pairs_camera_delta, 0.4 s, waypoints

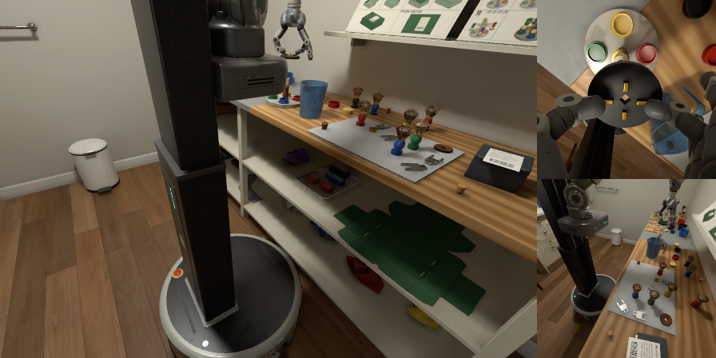R 104 -592 1162, -3 84 54, 98 12 -13, 43, tips 0 -36 158, 30 95 176, 0 30 160, -30 95 177. Base. Camera 1226, 3 -84 -55

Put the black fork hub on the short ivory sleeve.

position x=-9 y=+13 z=+29 rotation rx=+0.5 ry=-1.6 rz=-1.1 grip=-15 thumb thumb_x=+0 thumb_y=+5 thumb_z=-2 index index_x=+0 index_y=+0 index_z=+0 middle middle_x=+0 middle_y=-9 middle_z=-4 ring ring_x=+0 ring_y=+0 ring_z=-1 | base forward=+0 left=+0 turn_left=+0.0
